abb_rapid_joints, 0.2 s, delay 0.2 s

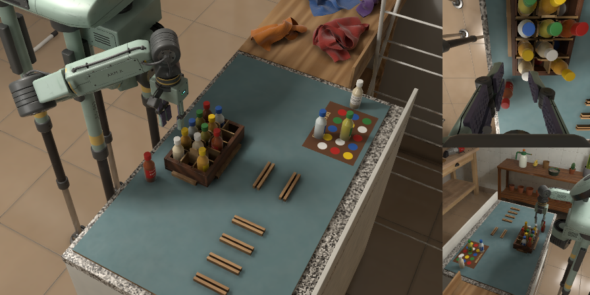R joints 111 102 -47 139 132 -106 -51, 406 -138 171, 0 1 -100, 100 0 0, 36. Torso joints 614. Base. Camera 1064 -1023 1273, -33 58 -74, 87 49 0
MoveAbsJ [111.0,102.1,-46.7,138.7,132.5,-106.2,-51.0], vmax, fine, tool0;
g_MoveTo 35.7;
Set_torso [613.6];
Set_base [0.0,0.0,0.0];

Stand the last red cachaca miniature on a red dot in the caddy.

MoveAbsJ [118.4,93.7,-50.2,134.5,122.5,-114.2,-65.9], vmax, fine, tool0;
Set_base [-0.1,-0.1,0.0];
